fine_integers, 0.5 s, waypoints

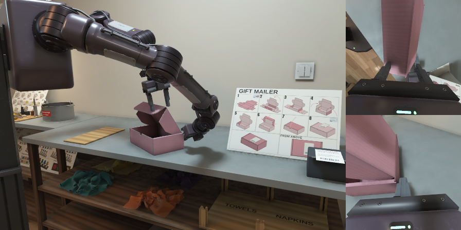R 592 -143 48, 8 82 -57, 100 -10 0, 0. L 490 -98 202, 18 -2 -98, 98 -9 18, 68. Base. Camera -149 -1012 378, 60 78 -19, 79 -61 -2
59197,-14265,4843,-17300,-15724,-9107,0,48971,-9809,20224,22194,20178,1851,6799,0,0,0

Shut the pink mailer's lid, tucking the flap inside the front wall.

59239,-14308,4830,-17300,-15717,-9106,0,48062,-9698,13469,23188,21020,109,8576,2,13,1
